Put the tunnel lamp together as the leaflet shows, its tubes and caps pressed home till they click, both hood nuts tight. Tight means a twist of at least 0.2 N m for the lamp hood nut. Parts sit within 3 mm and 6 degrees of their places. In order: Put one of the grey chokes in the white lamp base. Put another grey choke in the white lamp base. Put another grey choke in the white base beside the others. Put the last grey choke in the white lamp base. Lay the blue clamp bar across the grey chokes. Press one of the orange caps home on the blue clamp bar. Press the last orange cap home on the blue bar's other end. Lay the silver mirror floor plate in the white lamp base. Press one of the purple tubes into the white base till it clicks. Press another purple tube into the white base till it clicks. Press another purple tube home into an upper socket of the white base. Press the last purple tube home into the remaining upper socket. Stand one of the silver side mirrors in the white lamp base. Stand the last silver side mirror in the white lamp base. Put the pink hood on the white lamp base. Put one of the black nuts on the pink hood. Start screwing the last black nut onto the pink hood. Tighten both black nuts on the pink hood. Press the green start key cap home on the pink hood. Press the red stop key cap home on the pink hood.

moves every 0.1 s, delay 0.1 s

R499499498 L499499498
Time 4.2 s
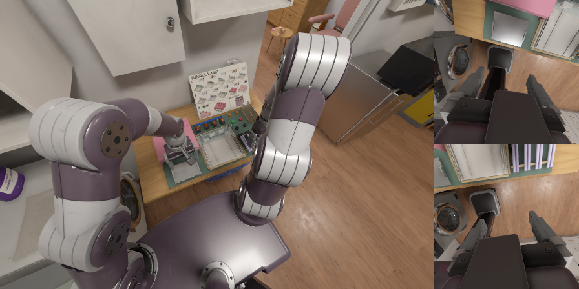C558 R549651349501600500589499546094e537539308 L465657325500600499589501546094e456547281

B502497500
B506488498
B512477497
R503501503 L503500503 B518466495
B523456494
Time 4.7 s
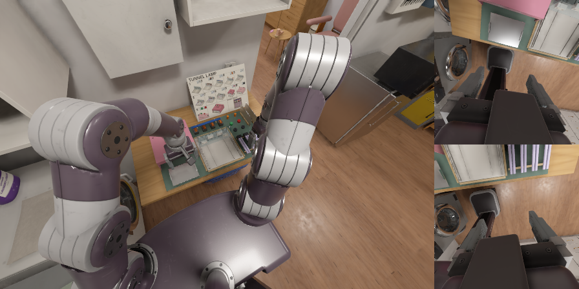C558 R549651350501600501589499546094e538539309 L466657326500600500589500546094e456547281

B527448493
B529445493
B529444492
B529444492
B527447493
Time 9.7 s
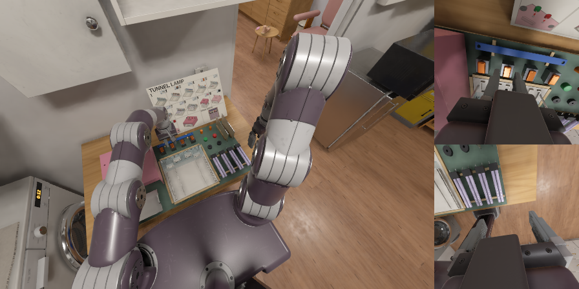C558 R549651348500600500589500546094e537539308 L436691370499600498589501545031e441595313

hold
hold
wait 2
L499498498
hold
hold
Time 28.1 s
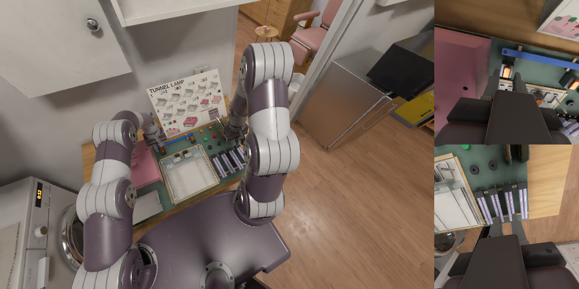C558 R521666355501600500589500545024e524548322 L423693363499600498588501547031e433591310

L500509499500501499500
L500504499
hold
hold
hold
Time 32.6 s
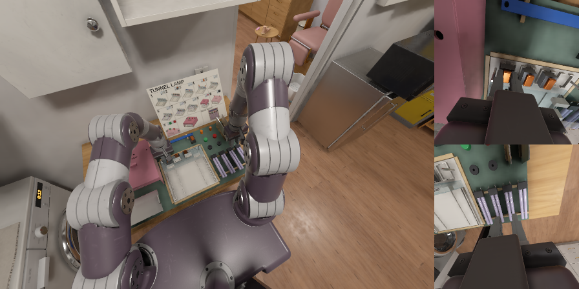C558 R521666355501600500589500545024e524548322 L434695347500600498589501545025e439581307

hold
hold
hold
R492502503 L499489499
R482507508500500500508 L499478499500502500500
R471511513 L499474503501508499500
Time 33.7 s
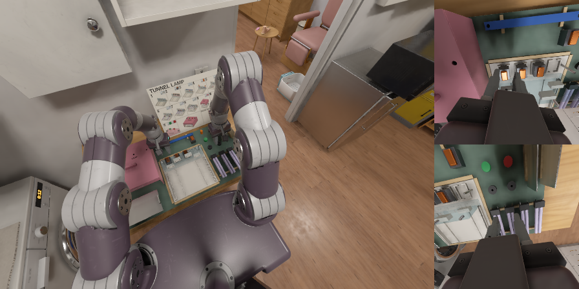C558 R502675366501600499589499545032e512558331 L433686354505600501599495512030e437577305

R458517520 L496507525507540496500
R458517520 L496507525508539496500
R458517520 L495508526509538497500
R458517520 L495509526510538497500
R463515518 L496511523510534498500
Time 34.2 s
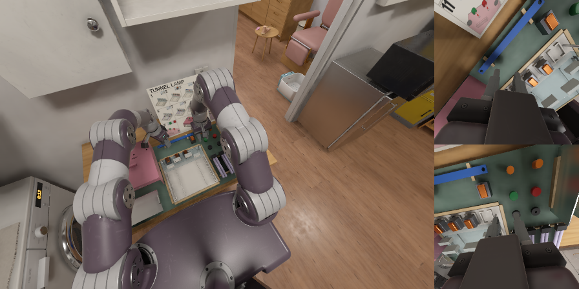C558 R480684377501600499589499545032e498573338 L431690368515599506581491443030e432591310

R468512515 L497512520510530499500
R478508511 L498510513507521499500
R487504506 L500506507504512499500
R495501502501500501500 L500503502503505500500
hold
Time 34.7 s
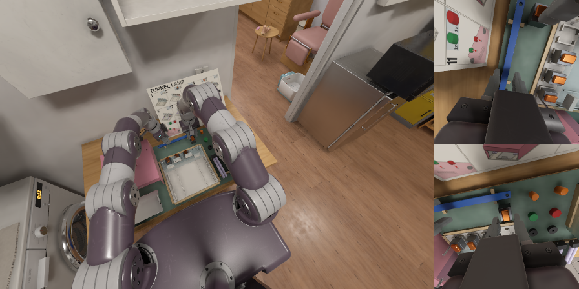C558 R466690384501600499589499545032e491586341 L430695377522597509547498412030e430606312

hold
L501499498500500500500
hold
L500499499
R500499499
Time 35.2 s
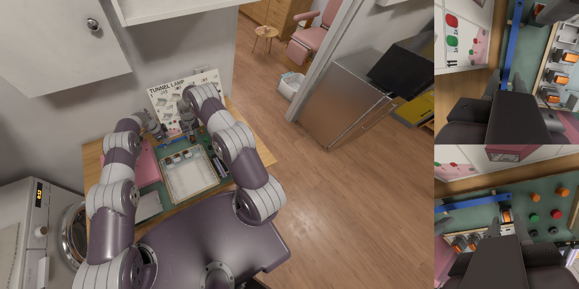C558 R465690385501600500589500545032e491586341 L429696378522597510545499411030e430606312

hold
hold
R500505499500499500500
R500511499
R501512498500499500500
R501508499
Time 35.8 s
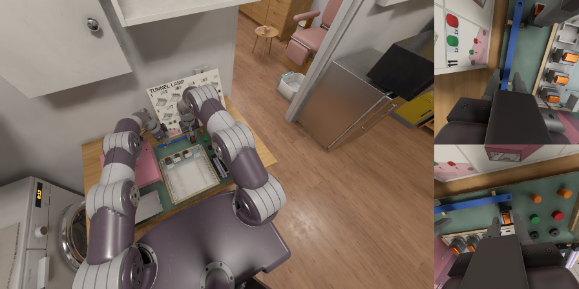C558 R465693385501600500589500546032e490588341 L429696378522597510545499411030e430606312

R501504498500499500500
hold
hold
hold
R500499499501500500468
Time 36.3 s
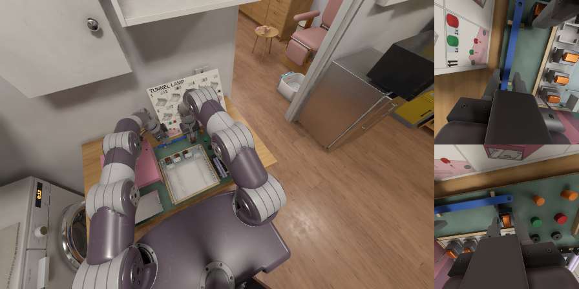C558 R465695385501600500588500547032e490590342 L429696378522597510545499411030e430606312

hold
hold
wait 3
R500489499
R500478498
R501468490
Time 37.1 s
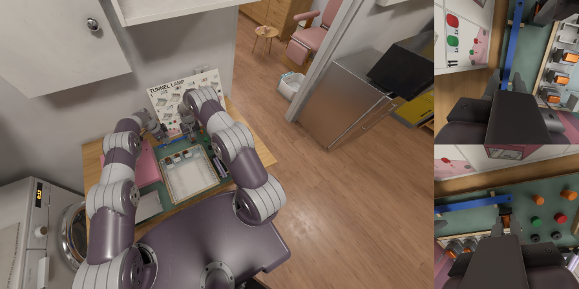C558 R465694384501600500588499547018e490588341 L429696378522597510545499411030e430606312

R504463479499500500500
R506463470499501500500
R507470466
R506488469
R505505475499501500500
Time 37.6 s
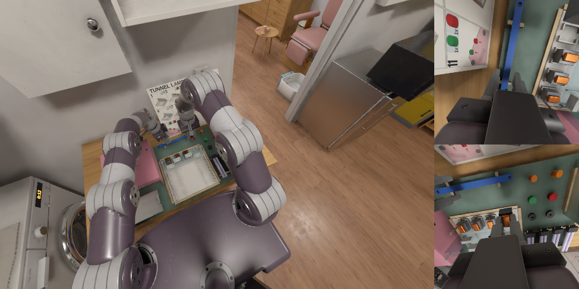C558 R467679375500600501589500546018e493570333 L429696378522597510545499411030e430606312

R503520485
R501526493
R500522497
R501513498
R501504498
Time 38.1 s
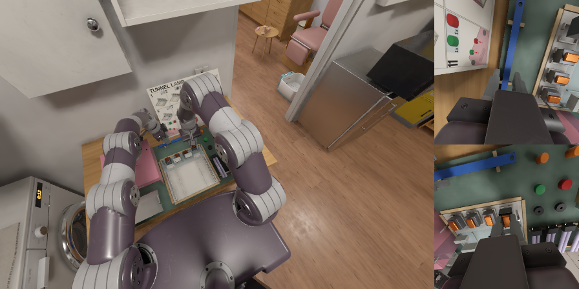C558 R469687367500600499589500545018e491574333 L429696378522597510545499411030e430606312

R501500498
hold
hold
hold
hold
R500498499
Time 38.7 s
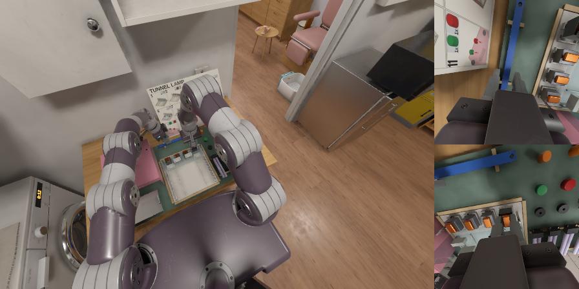C558 R469689367500600500589500545018e491575333 L429696378522597510545499411030e430606312

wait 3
R501499498
R502499496500500499500
R502500494
R502501494
R502503495
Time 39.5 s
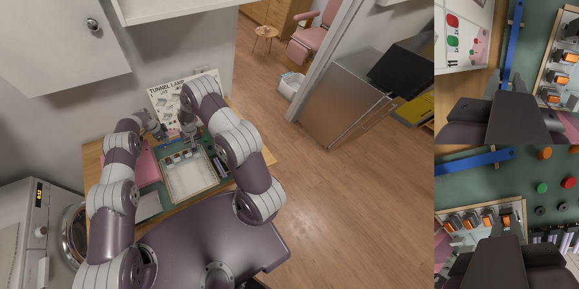C558 R469689365501600499589500546018e491574333 L429696378522597510545499411030e430606312

R501504497
R501504498
R501504499
R500504499
R500504499
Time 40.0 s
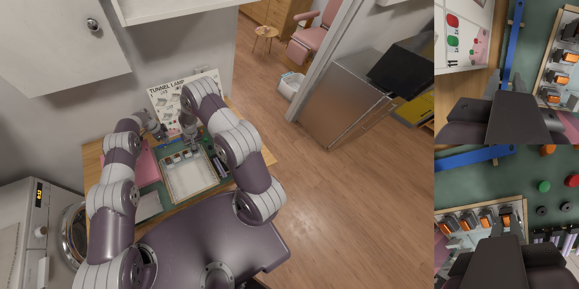C558 R470692365501600499589500545018e490576334 L429696378522597510545499411030e430606312

R500498499
hold
hold
hold
hold
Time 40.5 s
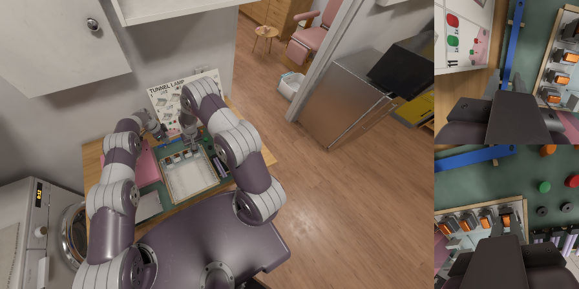C558 R470692365501600499589500545018e490576334 L429696378522597510545499411030e430606312

hold
R501500499
R502501500
R502501499
R501501498
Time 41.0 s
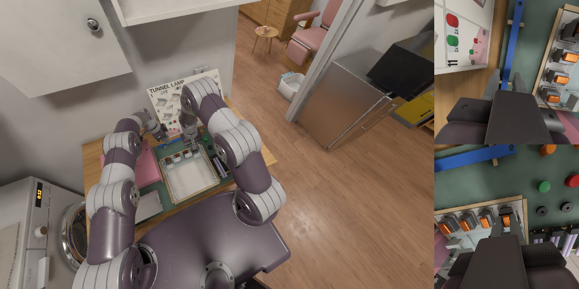C558 R470692365500600499589500545018e490576334 L429696378522597511545499411030e430606312

hold
R500501497
R499501498
hold
R499501500
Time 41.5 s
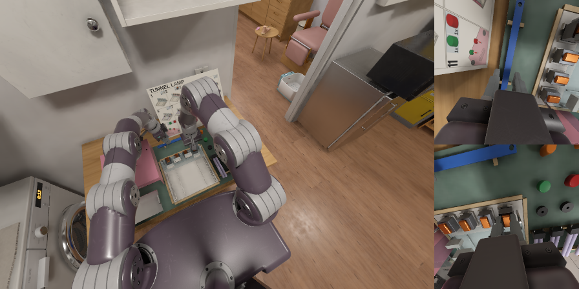C558 R470692365501600499589500546018e490576334 L429696378522597510545499411030e429606312

R499501500501500500500
R500501501
R501499500
R502498499
R502498499
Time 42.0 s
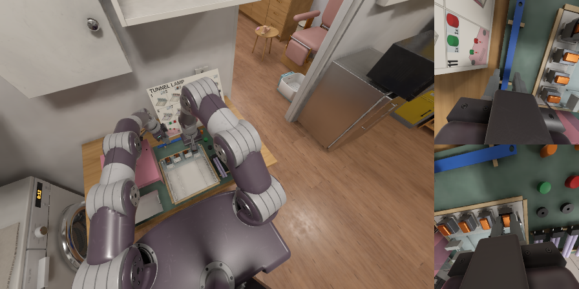C558 R470692365501600500589499546018e490577334 L429696378522597510545499411030e430606312

R501499498
hold
hold
hold
R500500499
R500502499
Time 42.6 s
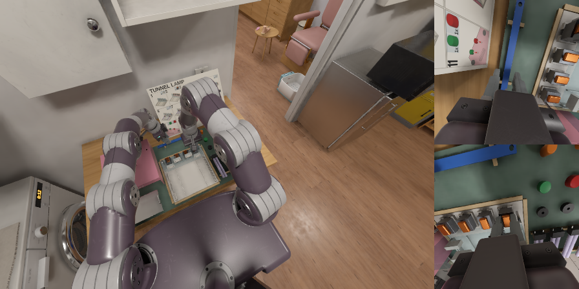C558 R470693365501600500589499546018e490577334 L429696378522597510545499411030e430606312

R500503499
hold
hold
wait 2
R501500498500500500510
R501500498500500500507
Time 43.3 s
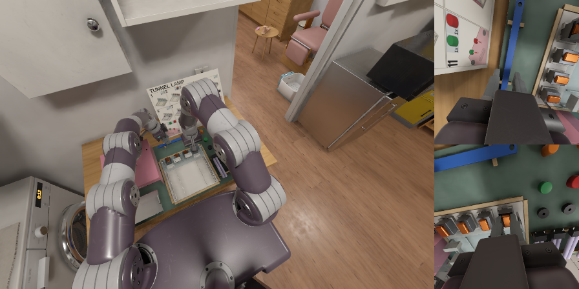C558 R470694365501600500589499546018e490578334 L429696378522597510545499411030e429606312

R500499499
hold
hold
hold
R500489499 L503506499
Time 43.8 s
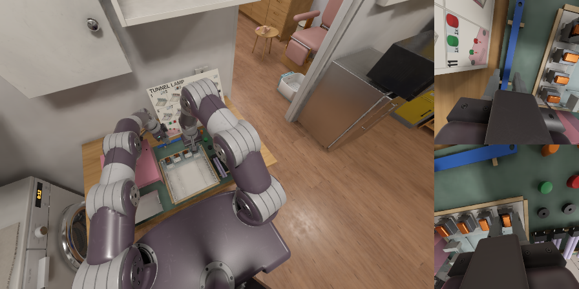C558 R470694365501600500589499546025e490578334 L429696378522597510545499411030e429606312

R501478499 L505512500
R501468501 L505513499
R503465505500500500506 L504510499
R509474516 L503505499
R515487528 L501501499501500500470
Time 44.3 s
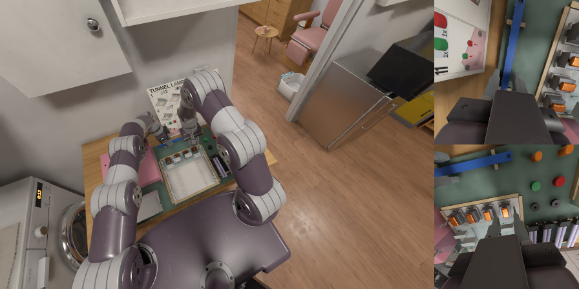C558 R471681367501600500589499546031e493569331 L431701378522597510545499411030e431612312

R520499538
R522506543
R523510544
R523511543
R523512543
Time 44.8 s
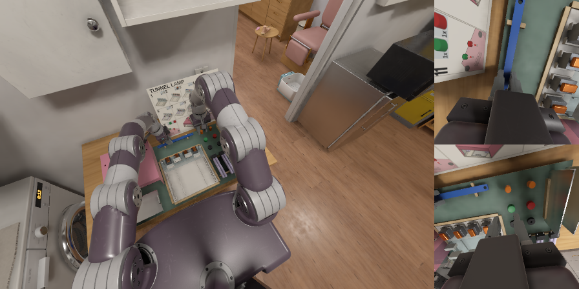C558 R482682388501600499589500546031e500576341 L431701378522597511545500411015e430612312

R522512541
R517514533
R512516522
R506515511
R501512503
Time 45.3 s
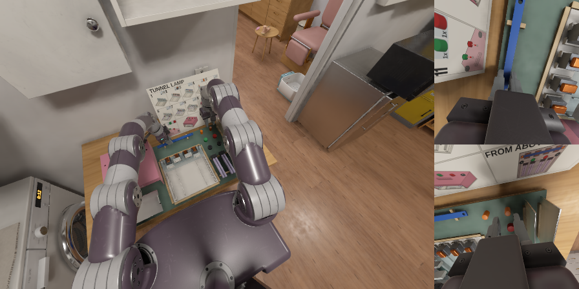C558 R491690406501600499589499545031e506592350 L431701378522597511545500411015e430611312

R499506499
hold
hold
hold
L501492496
L503484492
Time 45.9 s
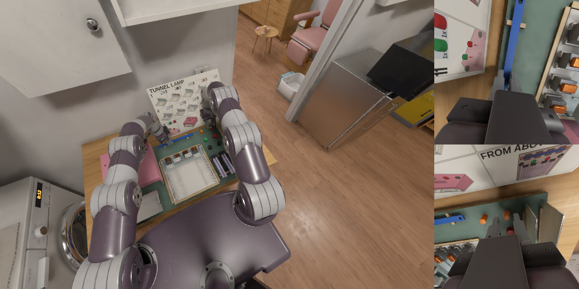C558 R491692406501600500589499545031e506596351 L431701378522597511545500411015e430611312

L507478482
L512478470
L516476462499500499500
L517476459
L517478460
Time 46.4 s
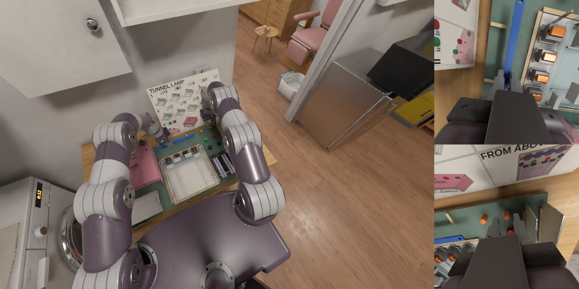C558 R491692406501600500589499545031e506596351 L436692368523597512546500411015e433590309

L516481463
L512488471
L508496481
L504504490
L501506497
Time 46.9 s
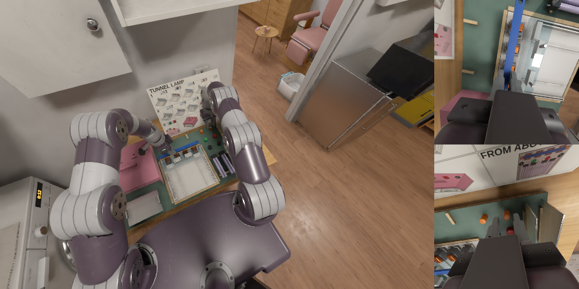C558 R491692406501600500589499545031e506596352 L443684352523597511546499411015e436574302

L500505498
hold
hold
hold
hold
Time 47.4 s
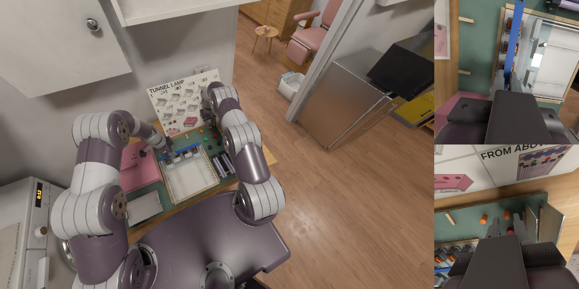C558 R491692406501600500589499545031e506596351 L444686351523597511545499411015e436575302

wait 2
L500500499
L501503499500501500500
L501505499
L500505499
L500505499
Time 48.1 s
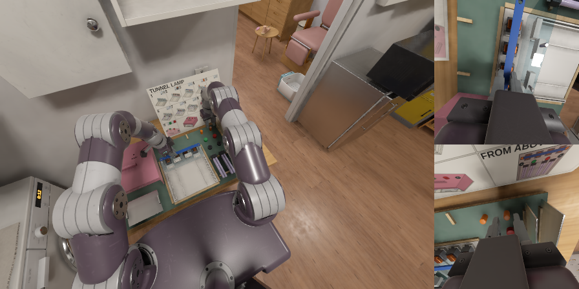C558 R491692406501600500589499545031e506596351 L444688351523597510545499410015e437576303

L500505499
L500505499
L499505498
L499505498
L500504499
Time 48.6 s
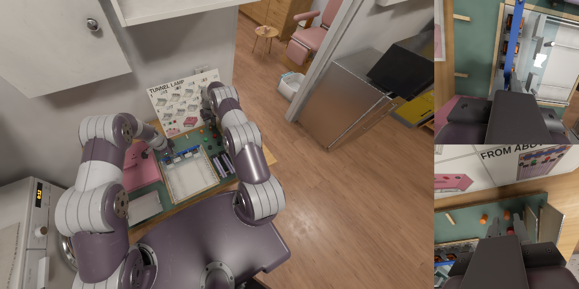C558 R491692406501600500589499545031e506596351 L444691351523597510545499410015e436579304

L500504499
L500503499
hold
hold
hold
L500501499500500500510
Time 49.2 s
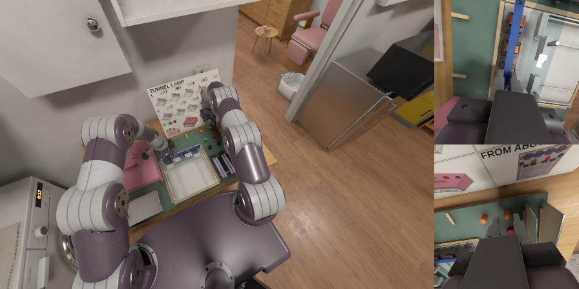C558 R491692406501600500589499545031e506596352 L444693351523597510545499411015e436580304

L500501499500500500508
hold
hold
hold
hold
R500504498 L497488497
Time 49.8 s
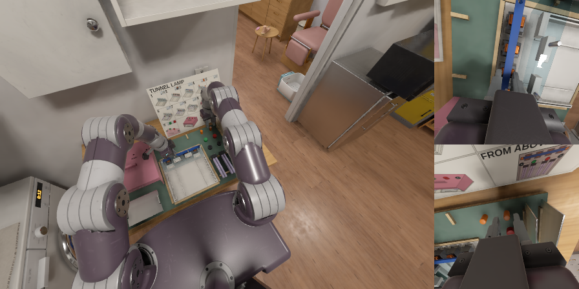C558 R491692406501600500589499545031e506596351 L444693351523597510545499411023e436581304

R500509498 L495475496
R501512497 L496461497
R501511497 L497454495
R501509497 L492455488499500501500
R500506498 L486464478498500503500
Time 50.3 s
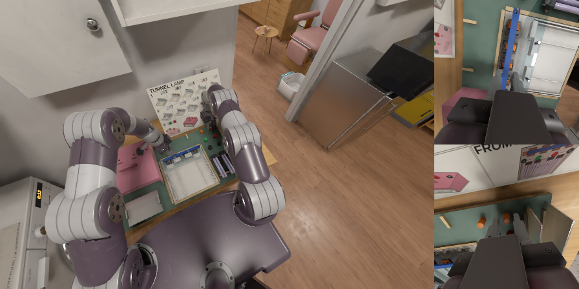C558 R491697406501600500589499545031e506599352 L443679350523597511545499411023e436569299

L478477466498500504500
R499500499500501501470 L473489457497501505500
L469495452496500506500
L469498451496500506500
L469499451496500506500
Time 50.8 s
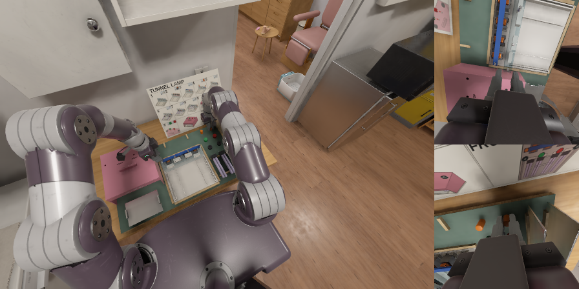C558 R491699406500600500589500545015e506601353 L431667333516598507545499411023e433556286

L469499451496500506500
L468499451496500507500
L469499452496500507500
L472499455497500506500
L475499460497500505500
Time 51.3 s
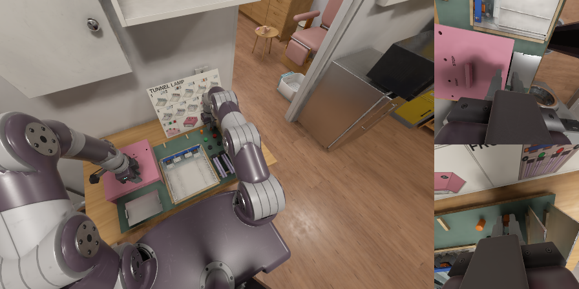C558 R491699406500600500589500545015e507601353 L415667308506600502545499411023e427549274

L482500471497500504500
R501499499 L490500482498500503500
L495499491
hold
hold
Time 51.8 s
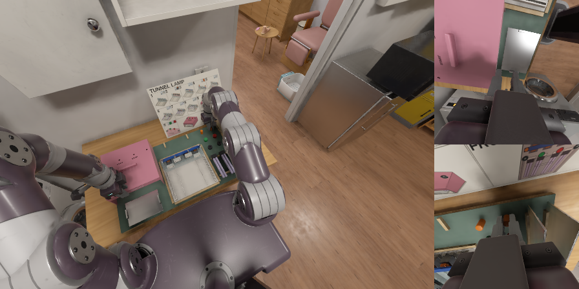C558 R491699406500600500589500545015e507601353 L407667295500600499545499411023e424547268

hold
hold
R498491495
R496484490
R492479479
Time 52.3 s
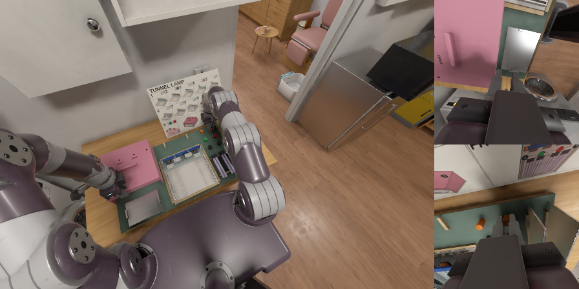C558 R491698405500600500589500545015e506599352 L407667295500600499545499411023e424547268

R487478467500499499500
R484478459
R482479455
R482481454
R483483455
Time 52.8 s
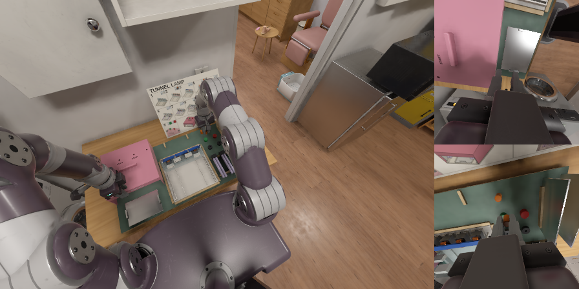C558 R484687389501600501589499545015e502580344 L407667295500600499545499411023e424547269

R484486459
R486490464
R490496475
R495500485
R498501494
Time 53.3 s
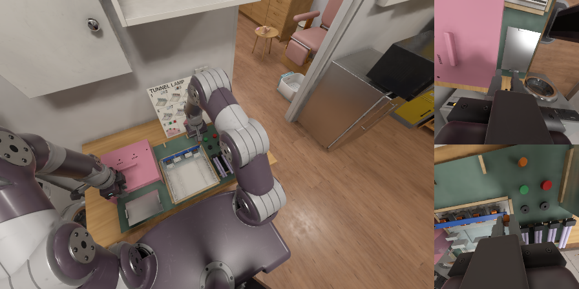C558 R476682370501600501589499545015e496569334 L407667295500600499545499411023e425547269

R500500498
hold
hold
hold
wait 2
R501502499
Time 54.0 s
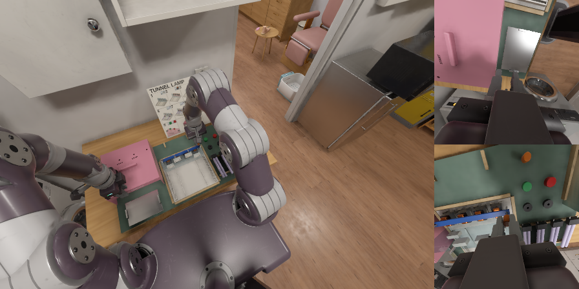C558 R476682368501600500589499546015e496569333 L407667295500600499545499411023e424547269

R501506499
R501507499
R501506499
R501503499
hold
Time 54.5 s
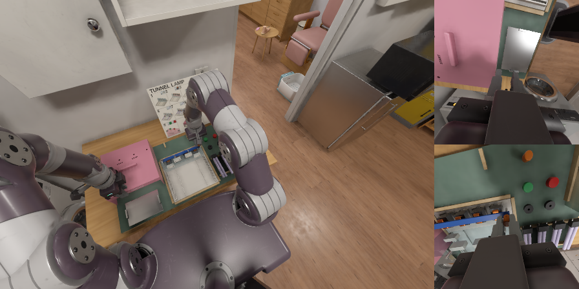C558 R476685368501600500589499546015e495571334 L407667295500600499545499411023e424547269

hold
hold
R500502499
R500504499
R501505499
R501505499
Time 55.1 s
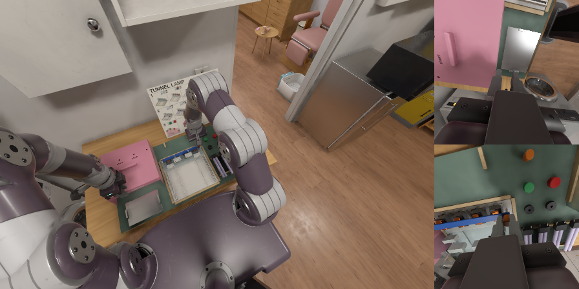C558 R476687368501600500589499546015e495572334 L407667295500600499545499411023e424547269

R501505499
R501507499
R501509499
R501511499
R501513499
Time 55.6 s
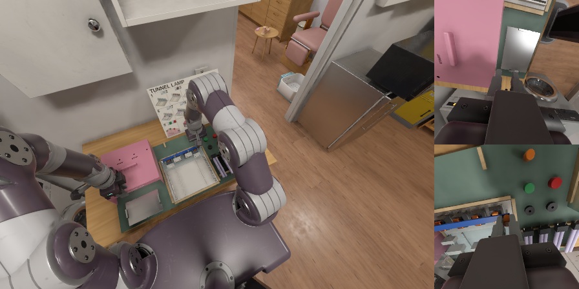C558 R475688369501600500589499546015e495573336 L407667296500600499545499411023e424547270

R501500500
hold
hold
hold
hold
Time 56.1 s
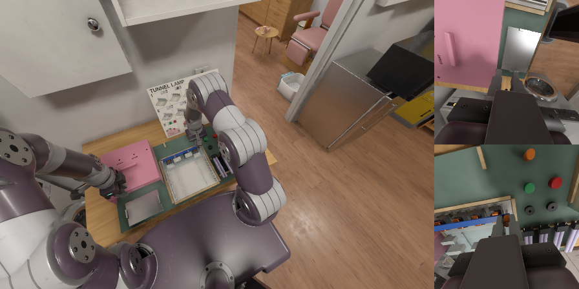C558 R476688368501600500589499546015e495573335 L407667295500600499545499411023e425547269

hold
R501498499
hold
hold
hold
